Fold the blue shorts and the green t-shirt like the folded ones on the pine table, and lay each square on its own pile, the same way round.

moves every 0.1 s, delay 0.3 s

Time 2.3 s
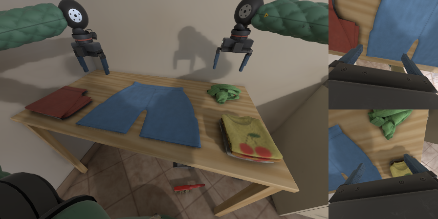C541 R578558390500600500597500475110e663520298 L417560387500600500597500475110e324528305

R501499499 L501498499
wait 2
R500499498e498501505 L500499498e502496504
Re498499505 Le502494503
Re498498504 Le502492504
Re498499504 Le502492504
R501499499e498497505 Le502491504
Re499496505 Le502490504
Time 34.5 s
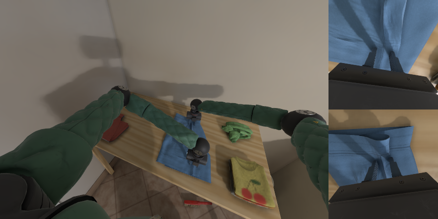C541 R558688414500600501598500482030e635586323 L546688330500600500594500467032e439589376

hold
L499501499
R500501499500500500493 L499501499500500500494
hold
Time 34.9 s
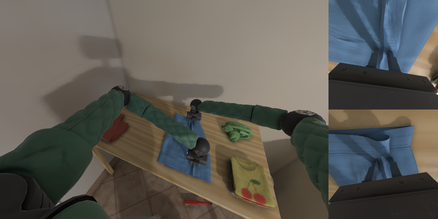C541 R558688414500600501598500482027e635586324 L547688330500600500594500467026e439589377

hold
hold
R500501499500500499495 L499501500500500500495
hold
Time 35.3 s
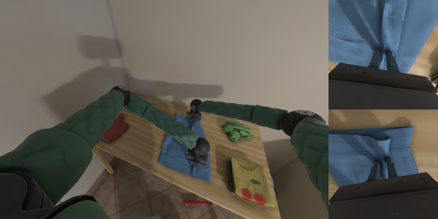C541 R558688414500600501598500482020e635586324 L547688330500600500594500467021e439589377

R499500499
L499501499
R500501499500500500494 L499501499500500500494
R500501499
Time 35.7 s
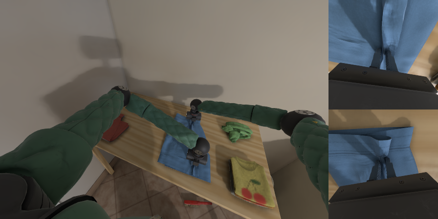C541 R558688414500600501598500482016e635586324 L547688330500600500594500467016e439589377

hold
hold
R500500499500500500497 L499500499500500500497
R500501499 L499501499
R500501499500500500503 L499501499500500500504
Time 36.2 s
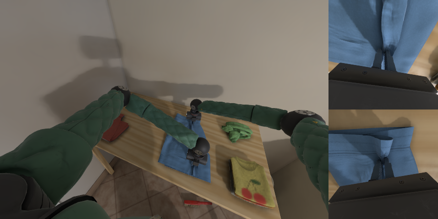C541 R558688414500600500598500482010e635586324 L547688330500600500594500467010e439589377

hold
R500501499500500499495 L499501499500500500495
hold
hold
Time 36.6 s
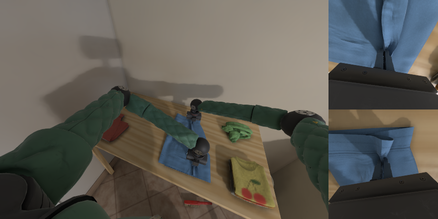C541 R558688414500600500598500482006e635586324 L547688330500600500594500467005e439589377

hold
hold
hold
hold
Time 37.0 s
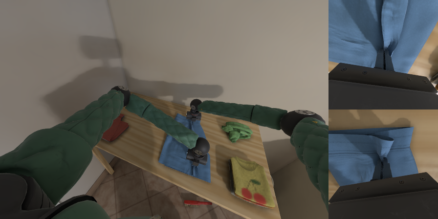C541 R558688414500600500598500482004e635586324 L547688330500600500594500467002e439589377

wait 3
R500499498500500501500 L500500499500500501500
R501497498500500502500 L502498498501499502500
R503495498501500504500 L504495497502499504500
R504492498501500505500 L505492497502500505500
R506490497501500507500 L507489496502500507500
R506489496502500508500 L509488496503500508500
R507489496502500509500 L510489494503500509500
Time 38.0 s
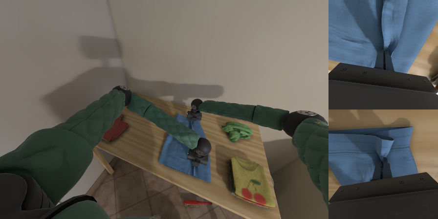C541 R559687413495600501598505482004e638586321 L548687329495600501594505468002e444588377

R507490496502500510500 L510491495503500510500
R507492497502500510500 L509492496504499510500
R507494497502500510500 L510493496504499509500
R506494498502499510500 L509495495504500509500
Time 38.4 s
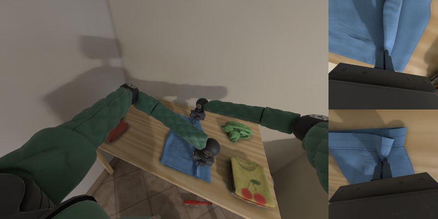C541 R561683412485599503597516483004e645587315 L551683328484599504593516468002e456585377

R506497497502500510500 L509497495503500509500e534497494
R506499497502500510500 L509499495503500510500
R507500496502500510500 L510501496503500510500
R507500497502500510500 L510502495504500509500
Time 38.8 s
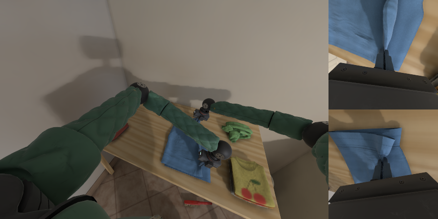C541 R565681411469595506593532484004e651591308 L556681326470595510590532470002e469583375

R506502497502500510500 L509503495504499509500
R506504497501500510500 L508504496504499509500
R505505497501500509500 L508506496503500508500
R505506497501500507500 L507506496502500507500
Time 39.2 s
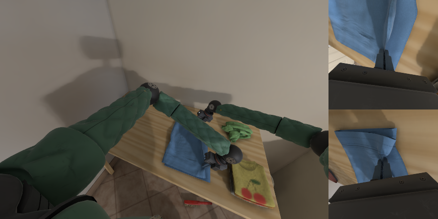C541 R568682411456589508588545485004e655596302 L560682325457589514585546472002e482583372

R504504498502500506500 L506505496502500506500
R503503498501500504500 L503504498502500504500
R501502498501500503500 L502503499501500503500
hold
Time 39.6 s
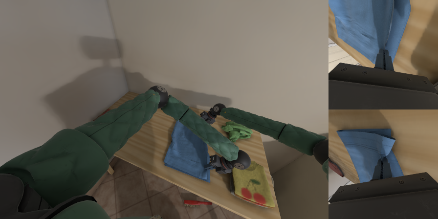C541 R570684410447584509583554485004e656601297 L563684324448584516580555474002e491586368

hold
hold
L499499499
R499499499500500500510 L499499499500500500510
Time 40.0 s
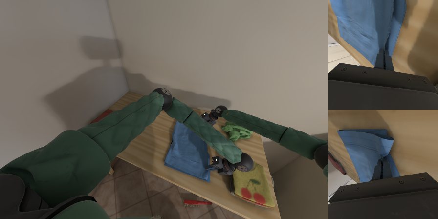C541 R571686410443582510581557486004e657603296 L564686323445582517578558475003e493587367

R499498499500500500503 L499499499500500500505
R500498499500500500510 L499498499501500500507
R500497499 L500498499
R501496499500500499519 L502496498500500499519
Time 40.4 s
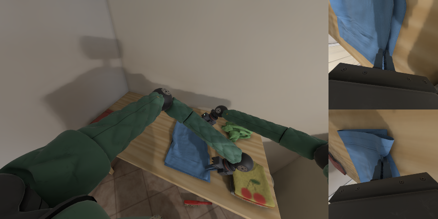C541 R571686410443582510581557486014e657603296 L564686323445582517578558475009e494587366

R503493498499501498500 L503493497499501498500
R505488497499502496508 L505489496498501496509
R508482497499503495500 L507484496497502495500e497492503
R509479498499505494505 L507480497496504494506
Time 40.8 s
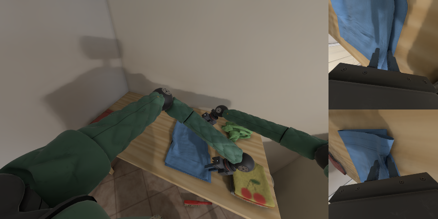C541 R572685409444583510581556485024e657602296 L565685323446582518578557475024e494586366

R508481497497508494500 L504481498495507494500
R505485495496510495505 L498483502494510494504
R505486496495511497500e502488503 L492484508494512494500
R505486495495512497504 L487484513493514494504
